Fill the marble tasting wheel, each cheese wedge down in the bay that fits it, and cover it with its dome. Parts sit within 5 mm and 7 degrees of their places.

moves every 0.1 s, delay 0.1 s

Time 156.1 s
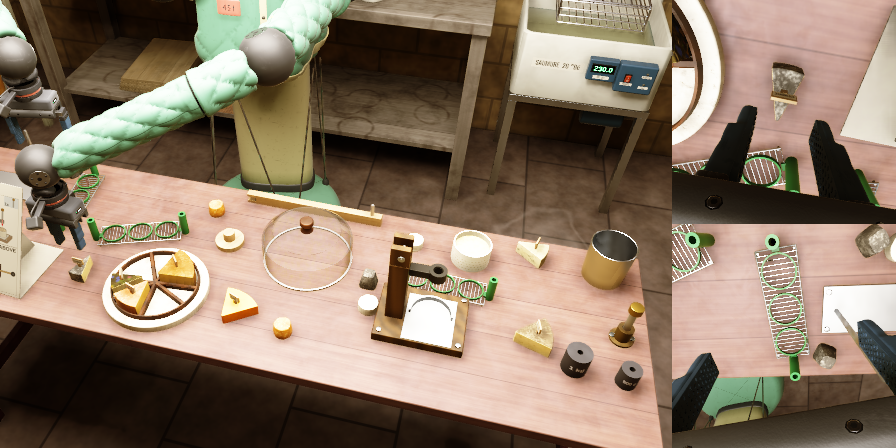C543 R337718550500600500400500507110e274606645 L360747495500600500405500531043e472657543

L501531501
L501529501
L501521501
L501513501
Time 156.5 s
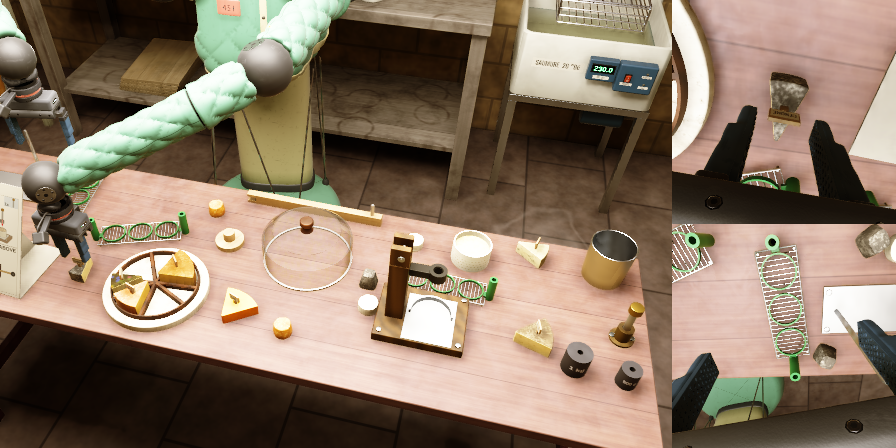C543 R337718550500600500400500507110e274606645 L360760494500600500405500531043e471665543

hold
L501500501
hold
hold
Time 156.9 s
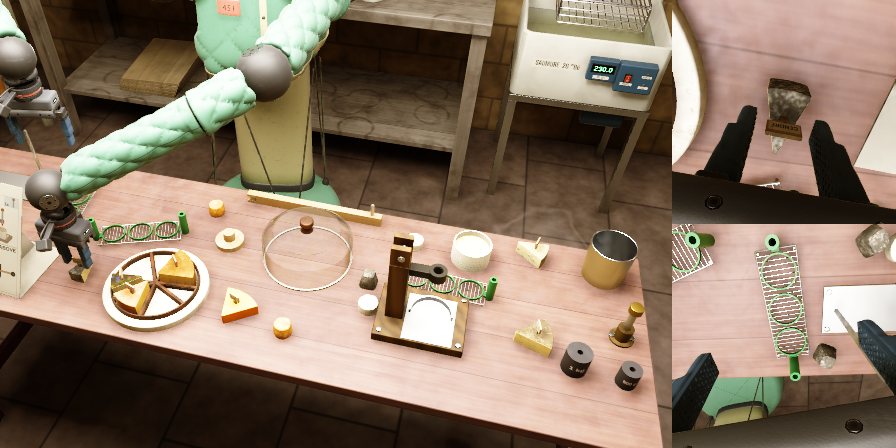C543 R337718550500600500400500507110e274606645 L360762494500600500405500531043e470666544

L502498501500500500497
hold
L501498501
L501498501500500500497
hold
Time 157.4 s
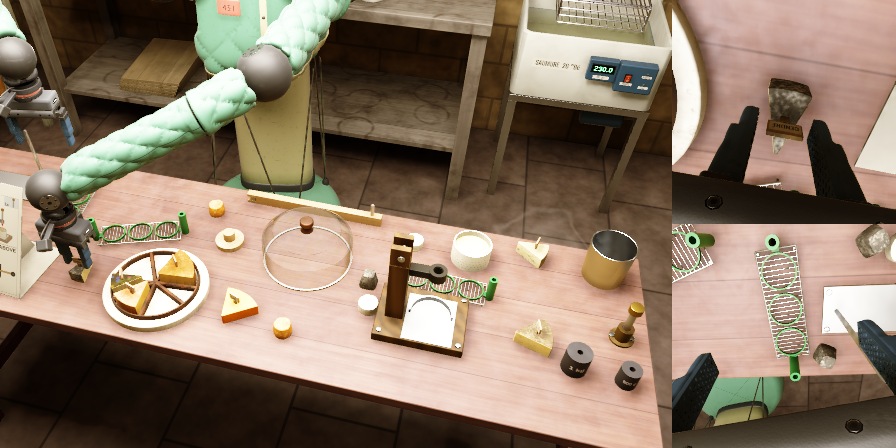C543 R337718550500600500400500507110e274606645 L360762494500600500405500531037e470666543

L501498501499500500497
hold
L501498501500500500497
hold
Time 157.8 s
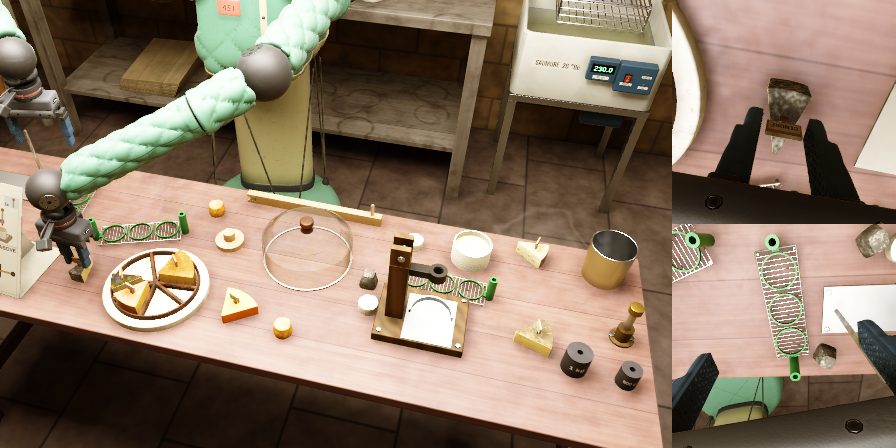C543 R337718550500600500400500507110e274606645 L360762494500600500405500531031e470666543

L501498501500500500497
hold
L501498501500500500497
hold
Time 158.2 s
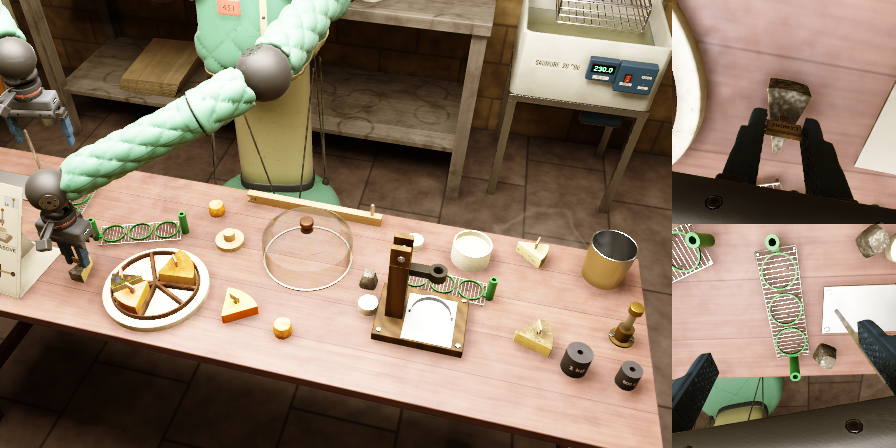C543 R337718550500600500400500507110e274606645 L360762494500600500405500531026e470666544

hold
L501494501
L501485501
L501472501
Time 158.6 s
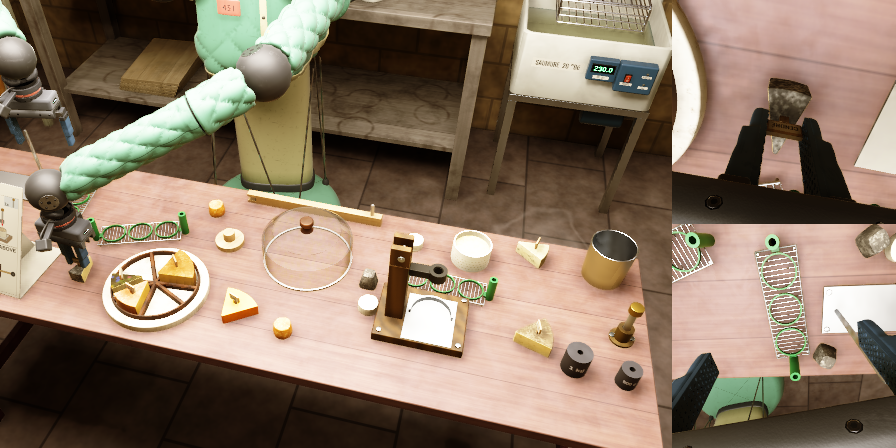C543 R337718550500600500400500507110e274606645 L360761494500600500405500531026e471664543

L501460501
L504452500
L509450499
L517454496500496501500
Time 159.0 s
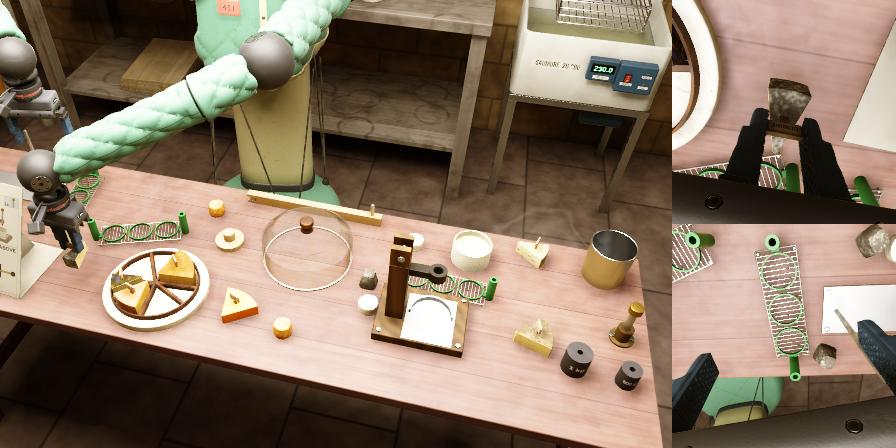C543 R337718550500600500400500507110e274606645 L361745494500600500405500531026e475654543

L527460493500491501500
L536470490500483500500
L541478488500473500500e525484498
L543486488500466500500
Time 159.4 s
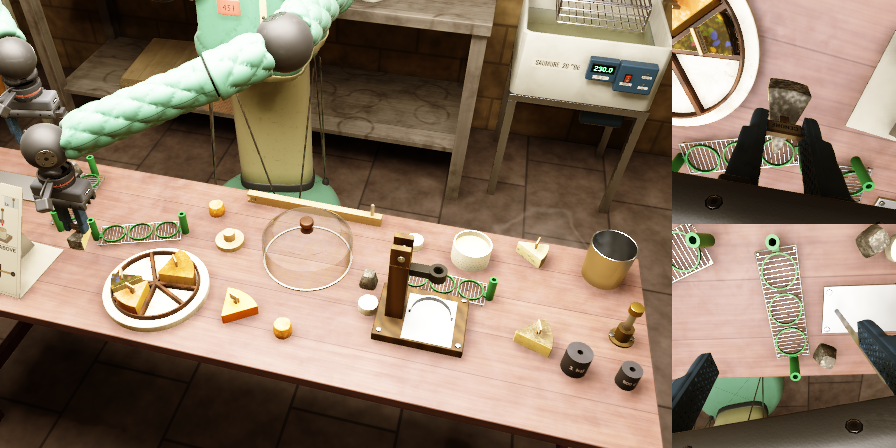C543 R337718550500600500400500507110e274606645 L372730490500600500401500514026e488644542

L544491488501464500500
L545495487501464500500
L546498487500464500500
L545499487500464500500
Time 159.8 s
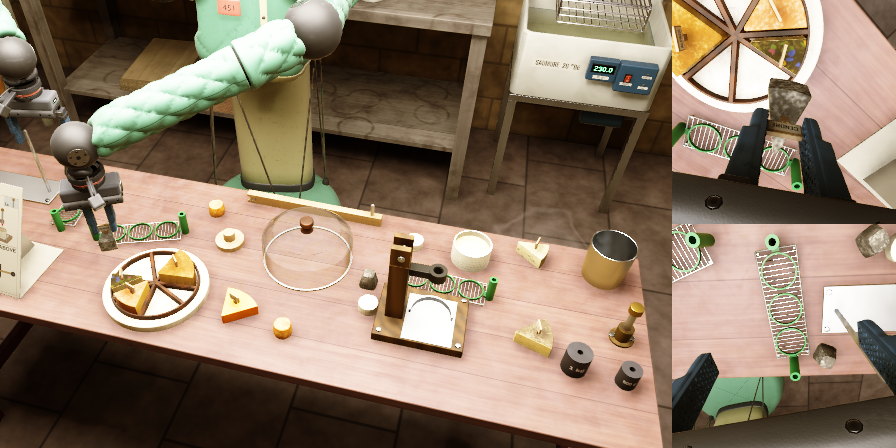C543 R337718550500600500400500507110e274606645 L390728485500600500407500464026e502638541

L545501487500463500500
L545506488500463500500
L543509488500465500500
L538515489500471500500
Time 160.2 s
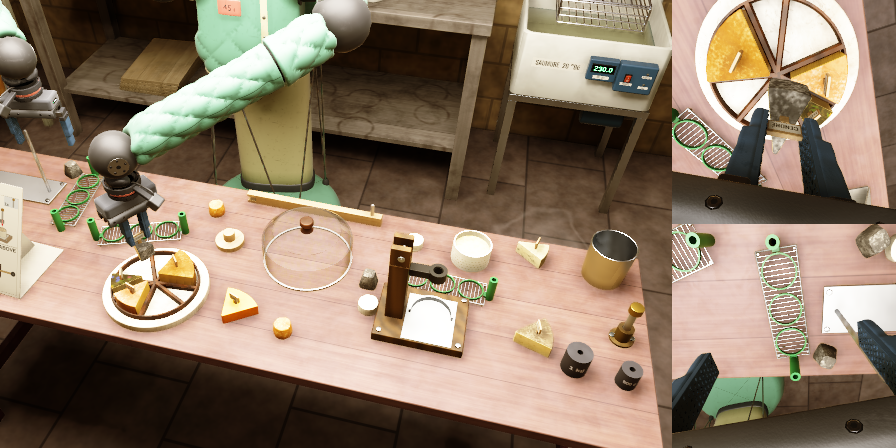C543 R337718550500600500400500507110e274606645 L408730479499600499438499422026e515635542

L533523491500482500500
L524528494500492500500
L515530497
L505526499e490520495
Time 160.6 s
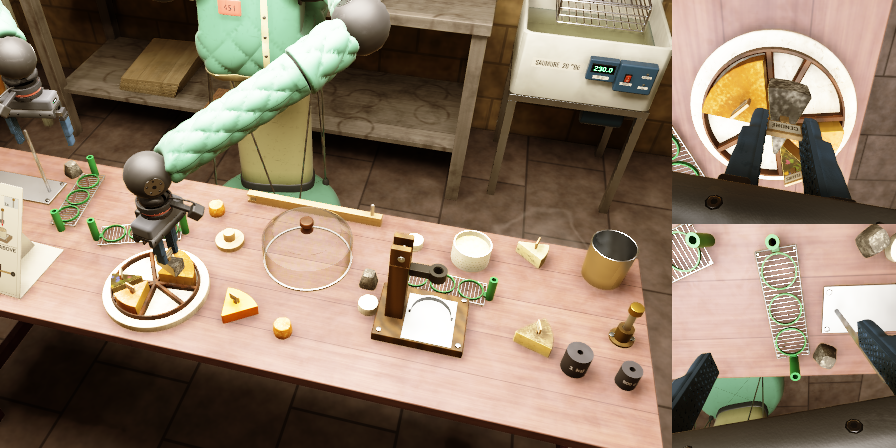C543 R337718550500600500400500507110e274606645 L420740475500600500458500409026e520640541

L501519500500500500500
L501510501
L501504502
hold
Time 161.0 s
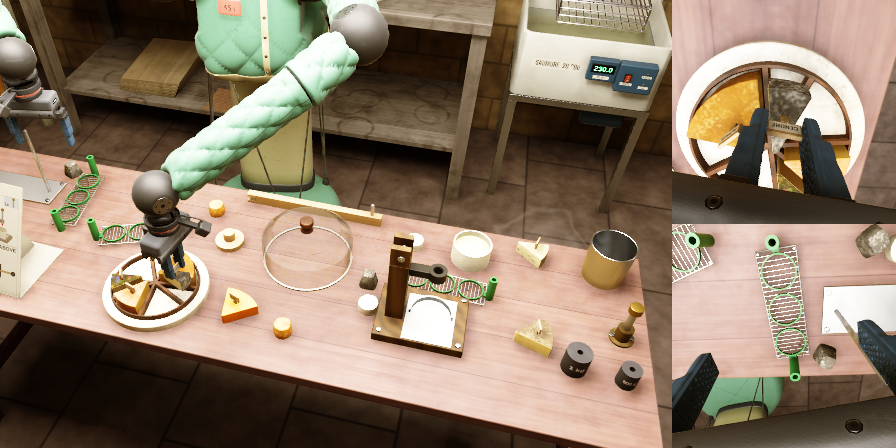C543 R337718550500600500400500507110e274606645 L421748475500600500458500409026e519643540

hold
hold
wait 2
L500498501
hold
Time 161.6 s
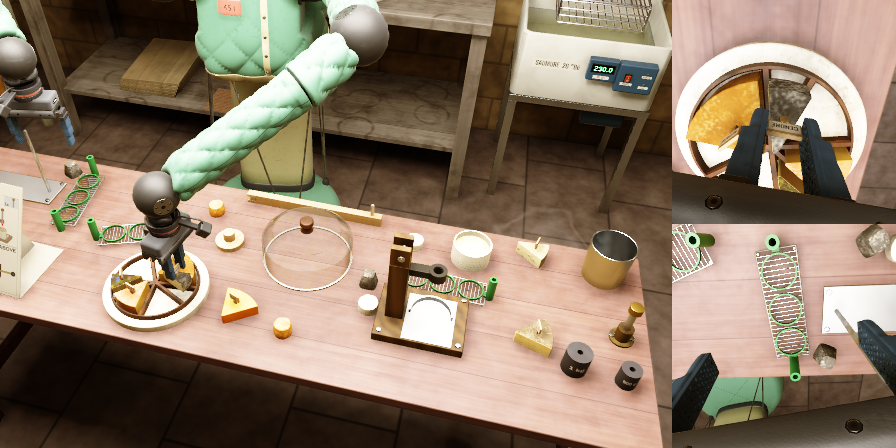C543 R337718550500600500400500507110e274606645 L421748475500600500458500409026e519643540

hold
hold
L500506501
L500513501
L501518501
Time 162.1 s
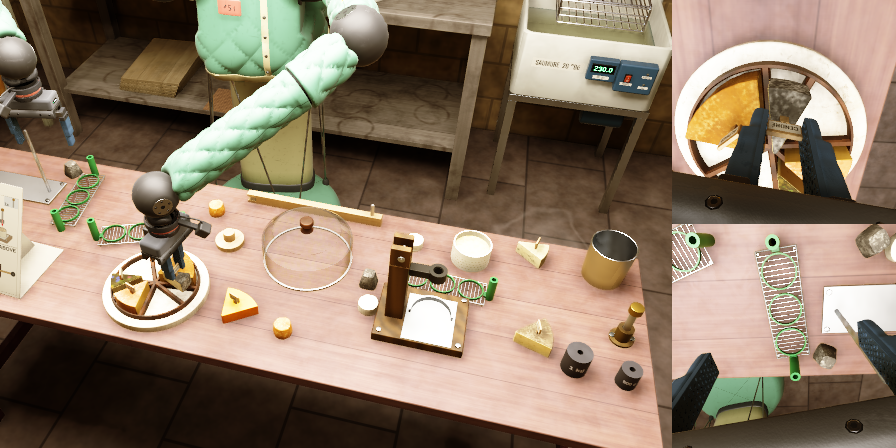C543 R337718550500600500400500507110e274606645 L420750475500600500458500409026e518645540

L501515500
L501512501
L501508501
hold
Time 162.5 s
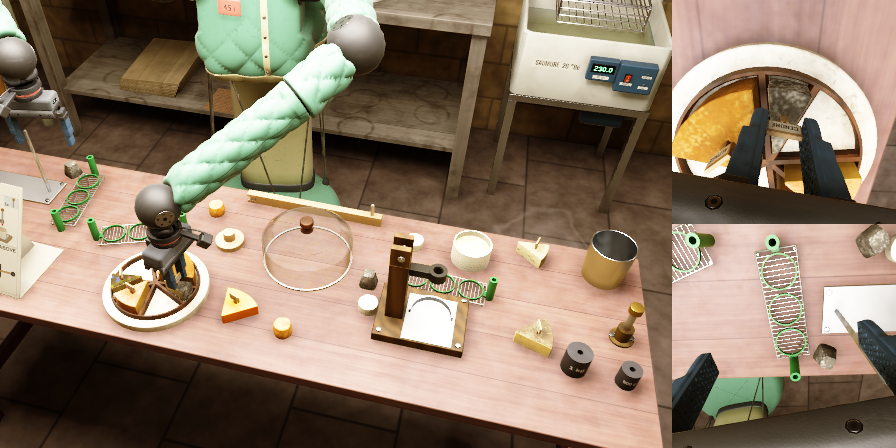C543 R337718550500600500400500507110e274606645 L420757475500600500458500409026e517648539

hold
hold
L501499501
hold
hold
L502499501
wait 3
L501500501500500500518
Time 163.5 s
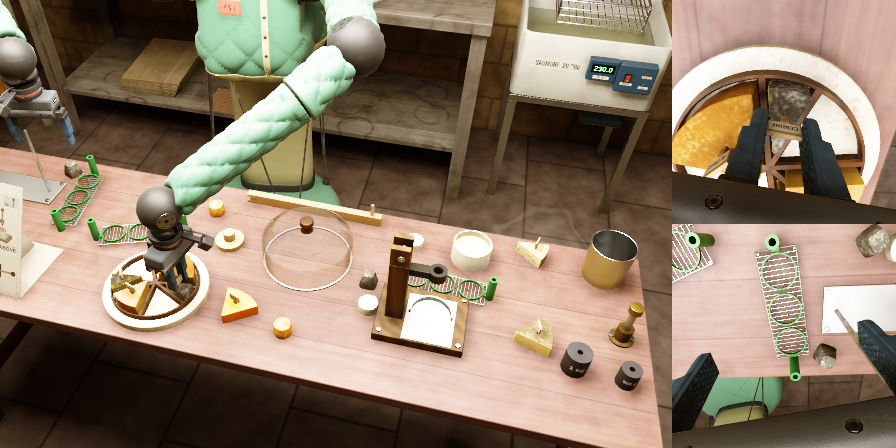C543 R337718550500600500400500507110e274606645 L420757475500600500458500409026e517648539

hold
hold
hold
L501493501
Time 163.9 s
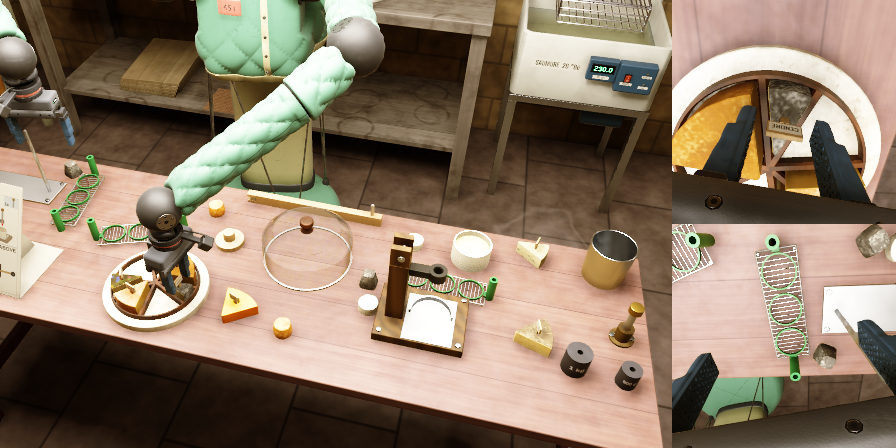C543 R337718550500600500400500507110e274606645 L420758475500600500458500409044e517649539

L501484501
L501473500
L502464500
L509462497
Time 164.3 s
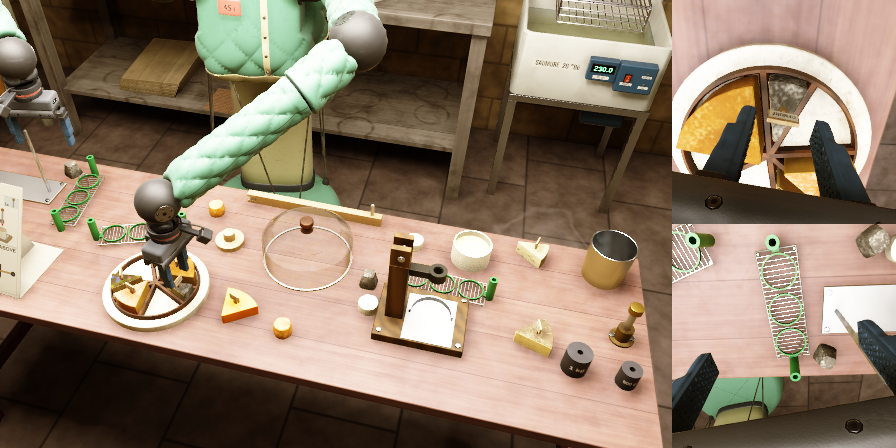C543 R337718550500600500400500507110e274606645 L421749475500600500458500409044e519643540

L521464491500499500500
L534472484500498500500
L544478479500498500500
L549485477500497500500
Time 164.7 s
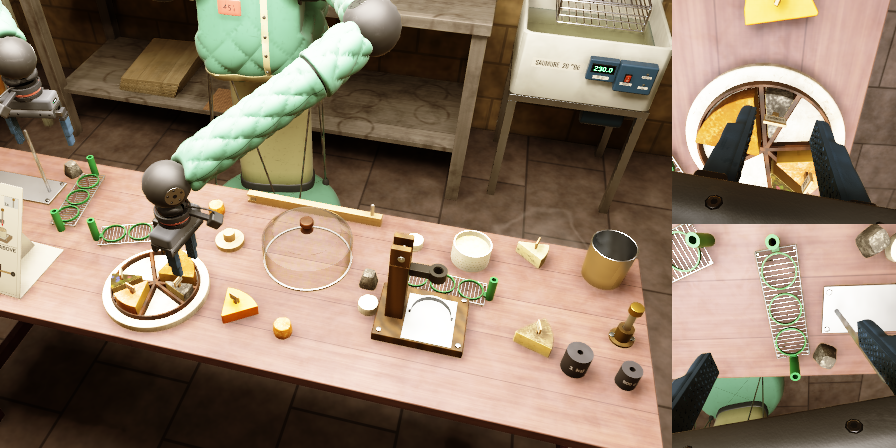C543 R337718550500600500400500507110e274606645 L433737468500600500460500408044e528638542

L550489476500497500500e518504502
L551490475500497500500
L552490474500497500500
L552492475500497500500
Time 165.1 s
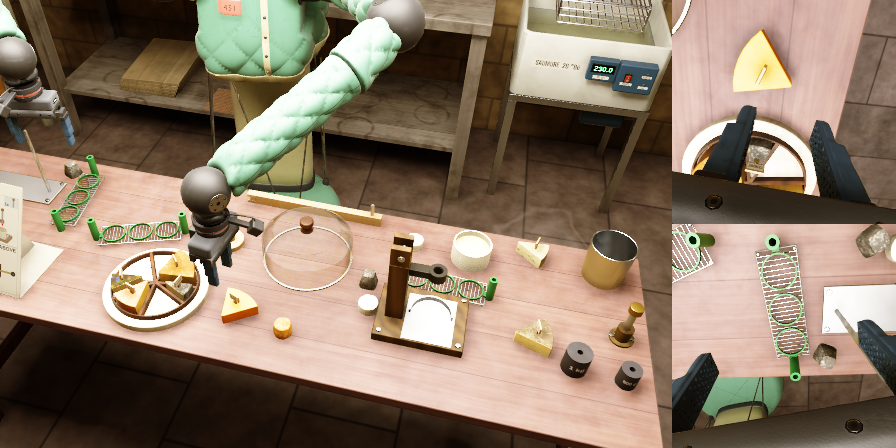C543 R337718550500600500400500507110e274606645 L453733458500600500464500407044e539638544

L552493475500497500500
L551493477500497500500
L553493477499497500500
L553493479499497499500
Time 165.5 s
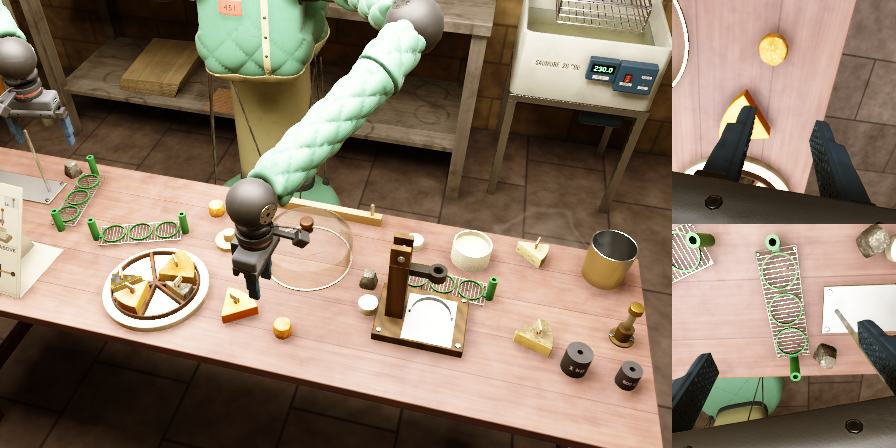C543 R337718550500600500400500507110e274606645 L474731447499600500468500405044e548640546

L554494481500497499500
L554495484500497500500
L556497485500497500500e509511501
L557497487500497500500
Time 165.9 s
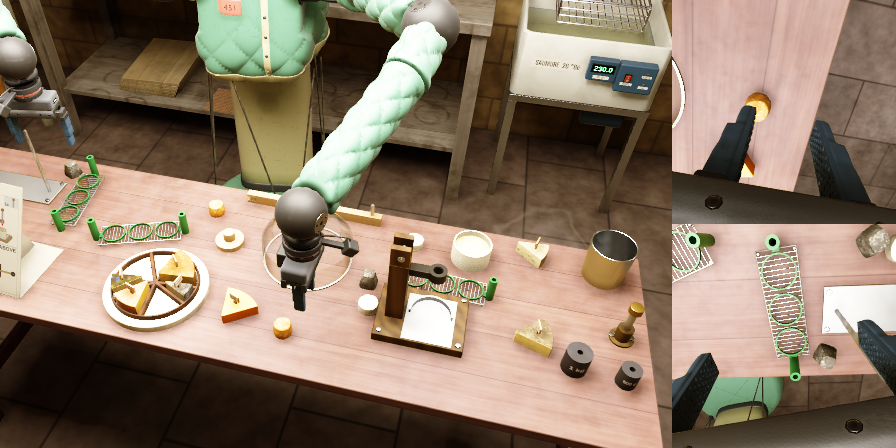C543 R337718550500600500400500507110e274606645 L497729440500600500472500404044e556642548

L555497489500497500500
L557498492499497500500
L557499494499497500500
L556499497500497500500
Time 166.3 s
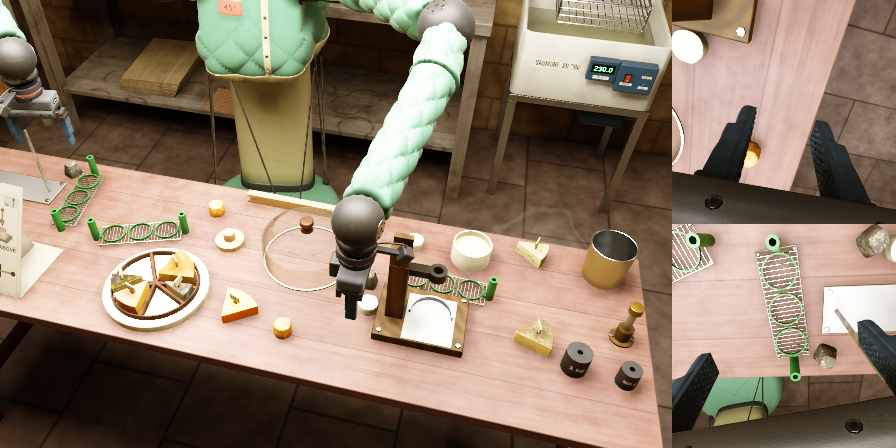C543 R337718550500600500400500507110e274607645 L520729435499600500476500403044e565644552

L557501499500497500500
L557501501500497500500
L559503503500497499500e511511504
L558503505500497499500
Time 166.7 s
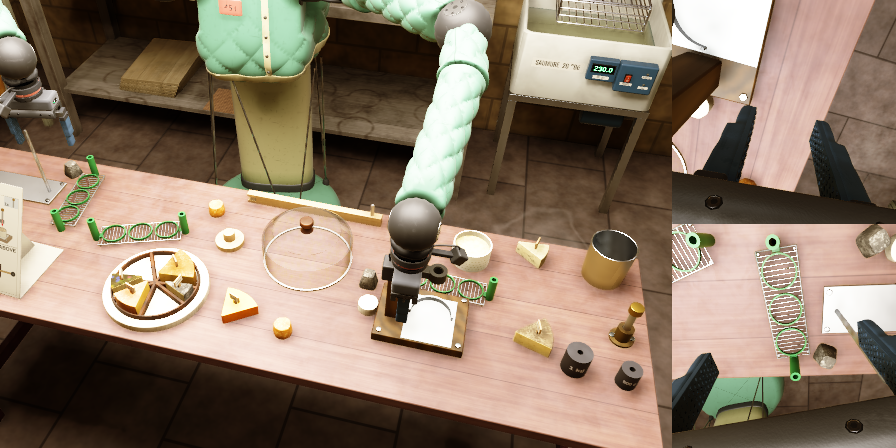C543 R337718550500600500400500507110e274607645 L543730435500600500480500402044e574647556

L558504508500497500500
L558504510500497500500
L557505511500497500500
L556505511500497500500
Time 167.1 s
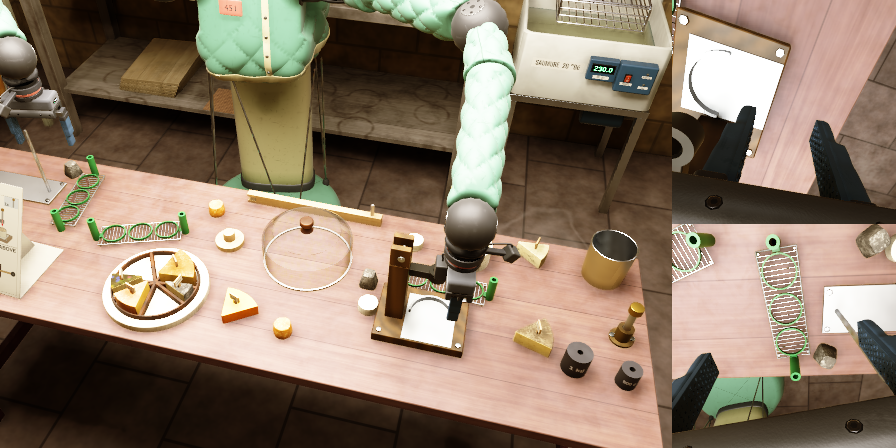C543 R337718550500600500400500507110e274607646 L566732438500600500484500401044e584649561

L557505511500497500500
L556506511499497500500
L557507511499497499500e507513503
L554508511500497499500e503515500
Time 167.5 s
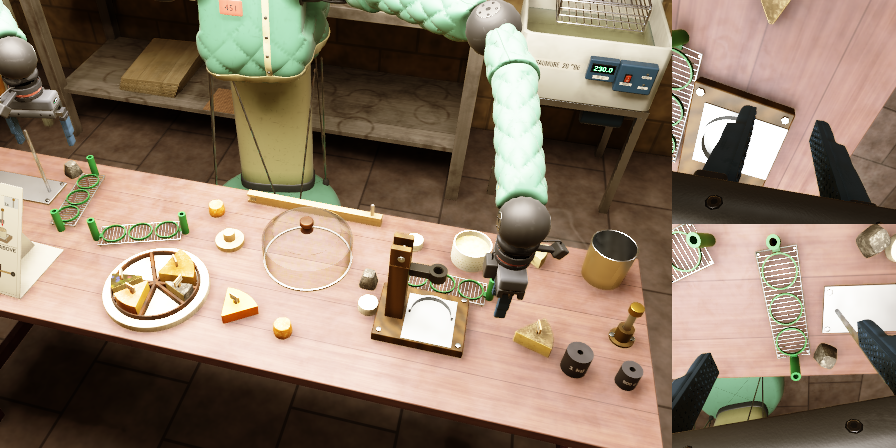C543 R337718550500600500400500507110e274607645 L590736442499600500489500401044e593652567

L548509510500497500500e500517497
L541514509
L533516507500498500500
L523515506
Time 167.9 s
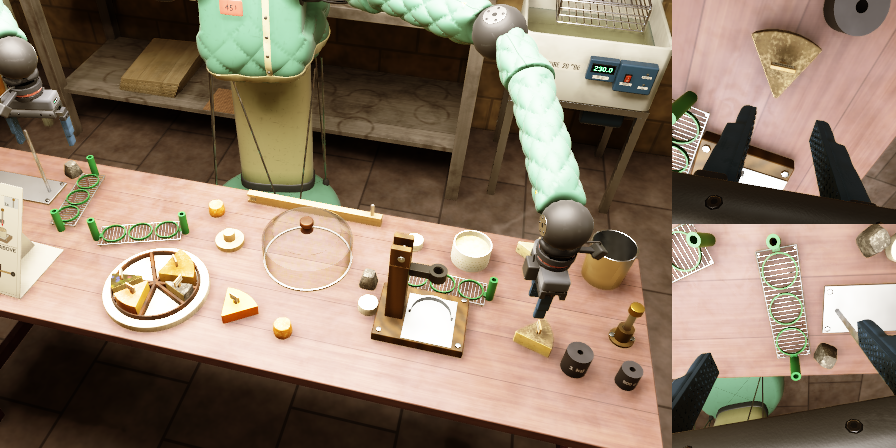C543 R337718550500600500400500507110e274607645 L608742445499600500492500400044e596657569

L511513504
L504509503
L500503501
hold
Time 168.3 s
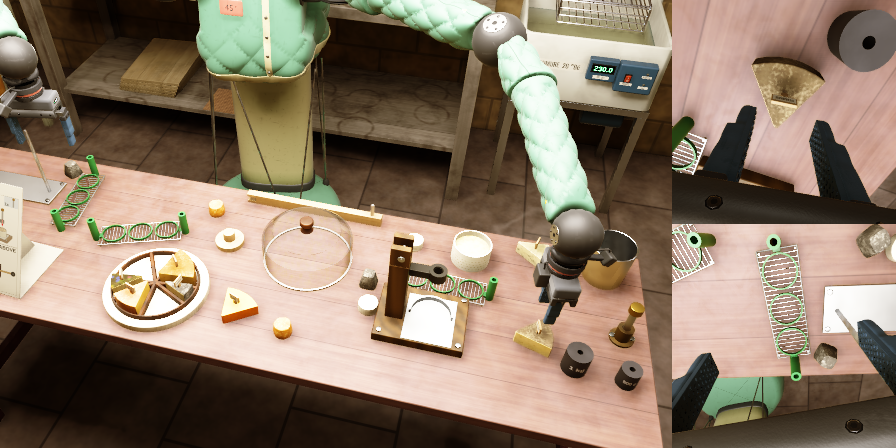C543 R338718550500600500400500507110e274607645 L611746445499600500492500400044e596660569

hold
hold
L498510502
L497522501
L498530501
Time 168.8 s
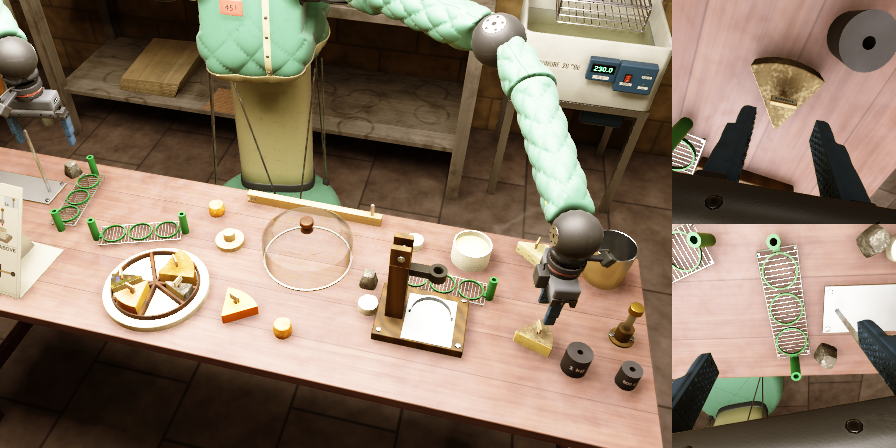C543 R337718550500600500400500507110e274607645 L611749445499600500492500400044e595663568

L499527501
L499520502
L499511502
L499503502
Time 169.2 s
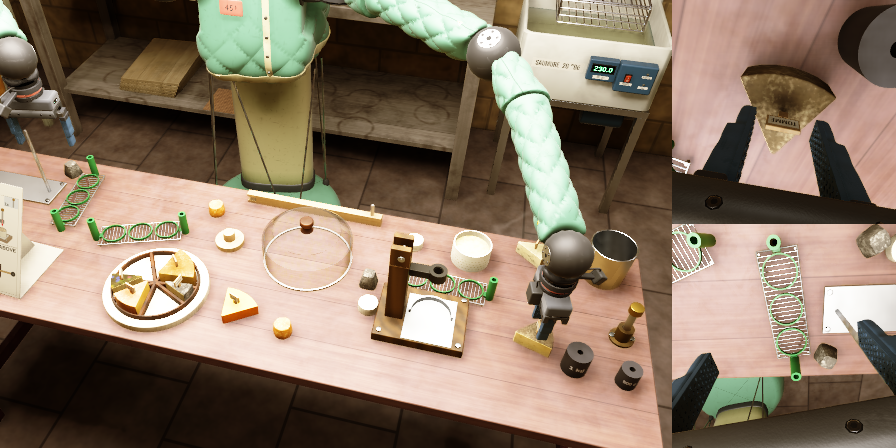C543 R338718550500600500400500507110e274607645 L610760445499600500492500400044e594668566

hold
hold
hold
L499498501500499499497
hold
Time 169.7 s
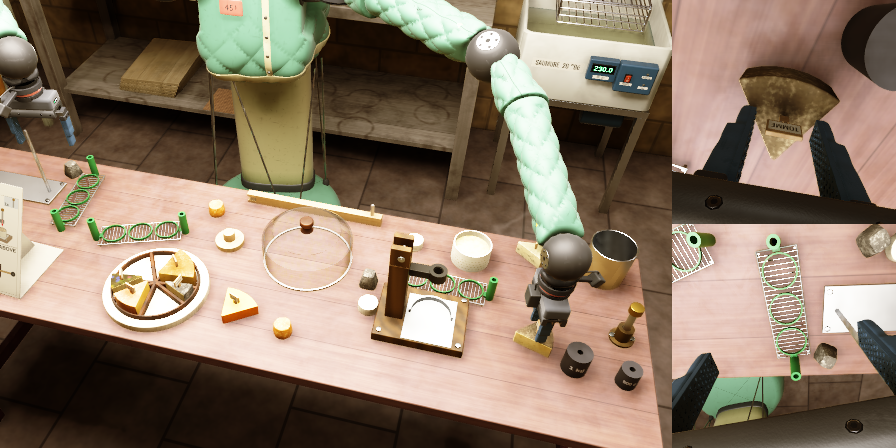C543 R337718550500600500400500507110e274607645 L610761445499600500492500400044e593668566

L499497502500500500500
L500497502500500500497
hold
L499498501500500500497
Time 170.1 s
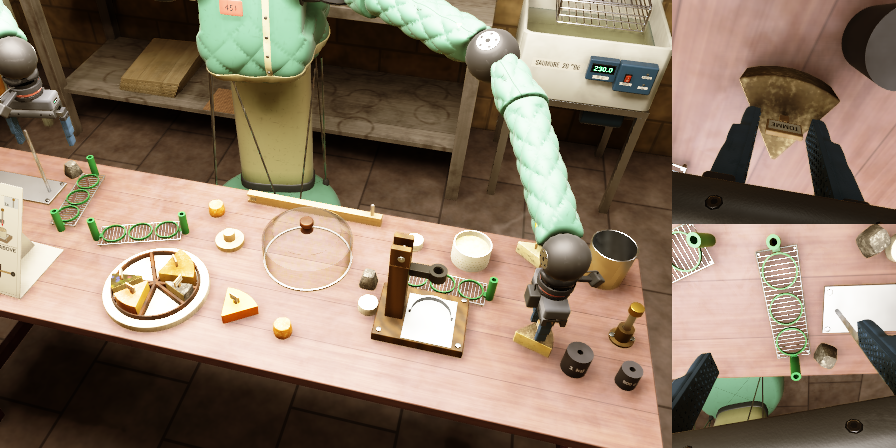C543 R337718550500600500400500507110e274607645 L610761445500600500493500400038e593668566

hold
L499498502500500500497
L500498502
L500498502499500500497
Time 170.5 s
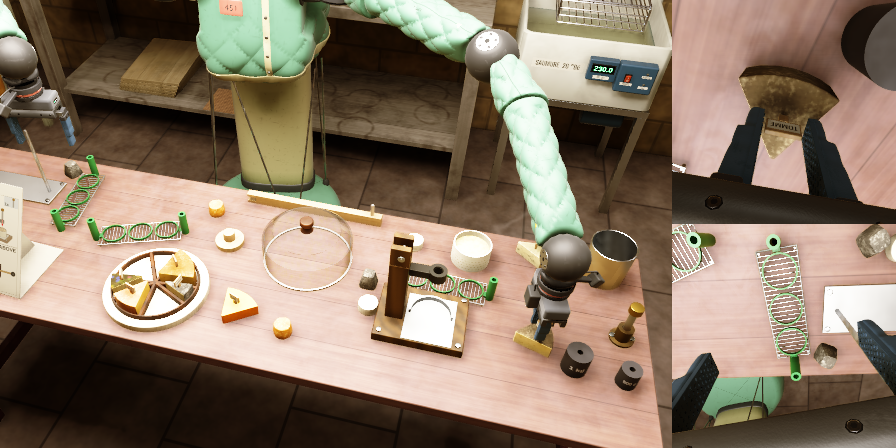C543 R337718550500600500400500507110e274607645 L610761445500600500493500400032e593668566

hold
L500497502500500500497
hold
L499497501500500500497
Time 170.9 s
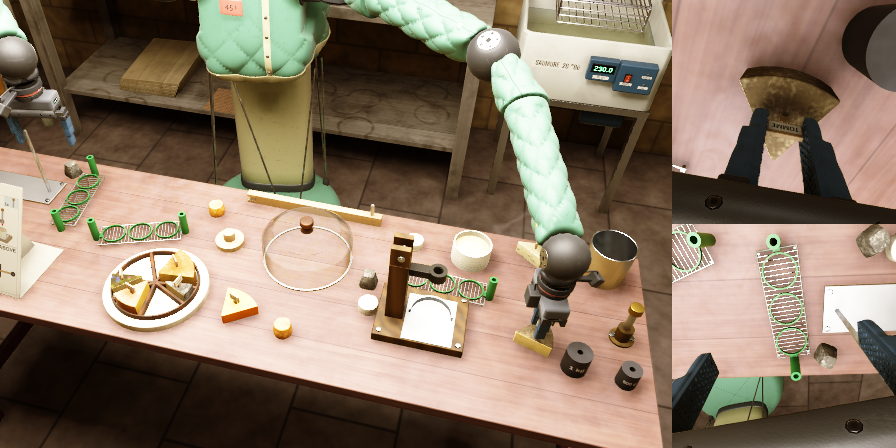C543 R337718550500600500400500507110e274607645 L610761445500600500493500400026e593668566

hold
hold
L500492502500500500496
L500483502500500500508
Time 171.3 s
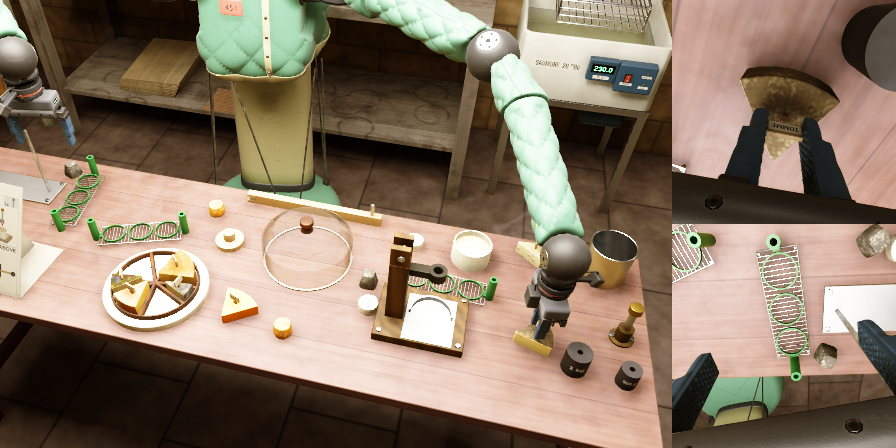C543 R337718550500600500400500507110e274607645 L610761445499600500493500400026e594668566

L500470501
L499458502
L497451501
L492447500e492478496
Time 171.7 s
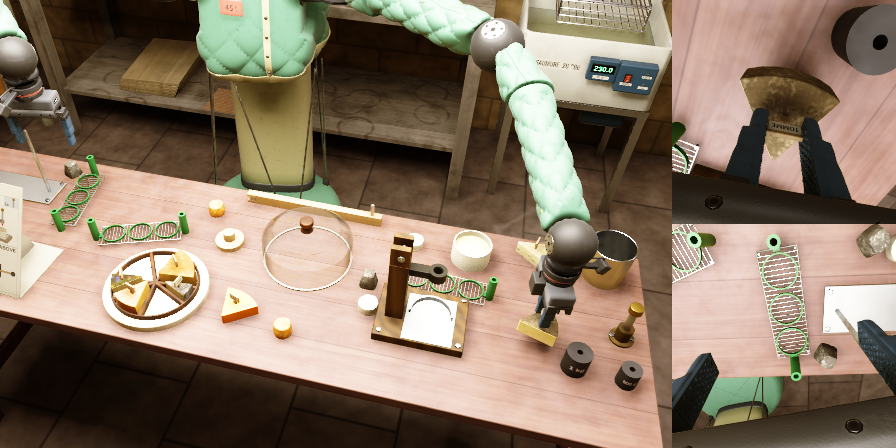C543 R338718550500600500400500507110e274607645 L610746445500600500493500400026e596660569

L482452498500501500500
L471459496500502500500
L461469493500504499500
L454478492500507500500
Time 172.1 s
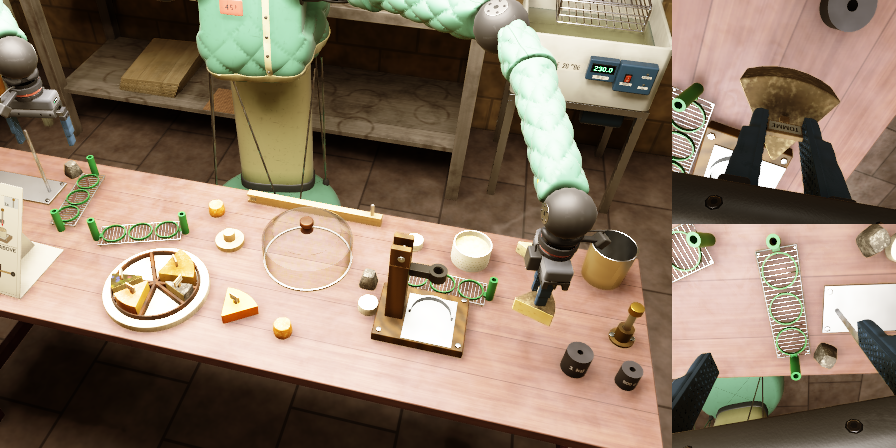C543 R337718550500600500400500507110e274607645 L599730443500600500490500400026e595651569

L448486491500509500500
L445491490500509500500
L444494490500509500500
L443496490500510500500
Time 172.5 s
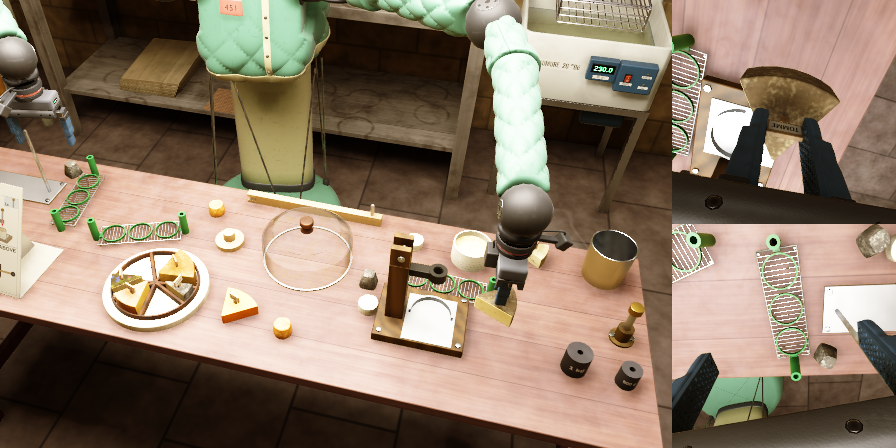C543 R337718550500600500400500507110e274607645 L578726439500600500478500403026e588648564

L442498490500510500500e465502477
L442498490500510500500
L443497491500509500500
L443497492500509500500
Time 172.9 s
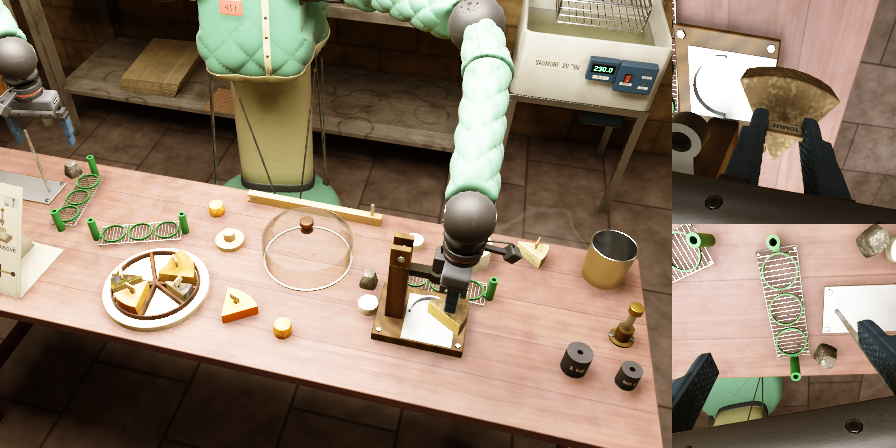C543 R337718550500600500400500507110e274607645 L554726434500600500464500407026e577646558

L442498493499510501500
L443498496499510501500
L443498498500509500500
L442498500500509500500e461503482
